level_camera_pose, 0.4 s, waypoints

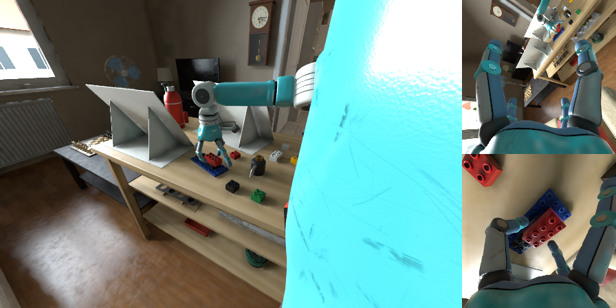R -70 291 482, 1 100 0, -72 1 -69, 48, tips 0 -30 123, 95 0 109, 0 31 123, -95 0 110. L -454 -68 -184, 37 26 89, 87 26 -43, 126, tips 0 73 123, 73 0 123, 0 -73 123, -73 0 123. Base. Head -60 30. Camera 339, 0 50 86, 100 0 0
R483573370501600500428501431048t500500500i500500500m500500500r500500500 L386483204537526589587526457126t500500500i500500500m500500500r500500500 B500500500 E500500

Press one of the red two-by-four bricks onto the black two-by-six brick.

R483573370501600500428501431032t500511500i501500499m500491501r499500499
